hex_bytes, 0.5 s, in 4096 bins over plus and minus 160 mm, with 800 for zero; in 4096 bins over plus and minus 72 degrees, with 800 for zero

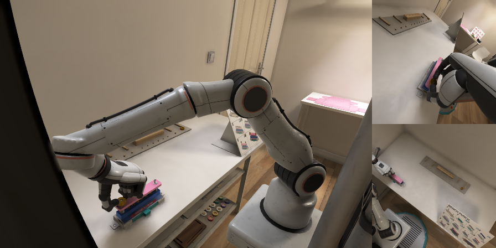R -168 524 535, -1 100 0, 59 0 81, 9, tips 24 45 154, 26 87 157, 9 64 89, -15 60 80, -31 60 72. Base. Camera 1406, 3 41 91, 100 -7 0

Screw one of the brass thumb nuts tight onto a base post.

8067EE8028017FDC99FFF800800800800800800800800800800800800800800800800800800
